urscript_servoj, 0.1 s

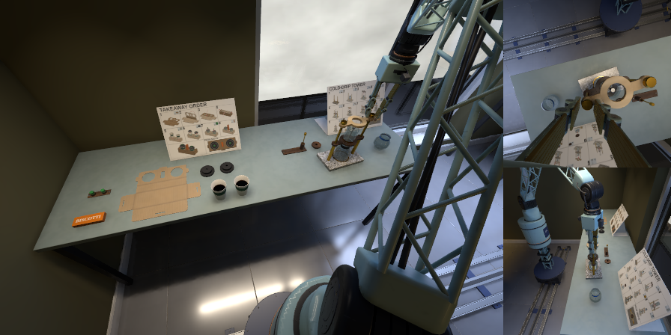R joints 40 47 77 0 56 -18, 737 -587 299, 0 0 -100, 37 93 0, 36. Torso joints 220. Base. Camera 56 191 847, 64 -16 -75, -24 -97 0
servoj([0.6942, 0.8131, 1.3488, 0.0026, 0.9781, -0.3128])
rq_move(203)
set_torso([0.220])
set_base([0.000, 0.000, 0.0000])

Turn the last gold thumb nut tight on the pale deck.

servoj([0.6942, 0.8139, 1.3474, 0.0029, 0.9798, -0.6707])
set_base([0.000, 0.000, 0.0001])
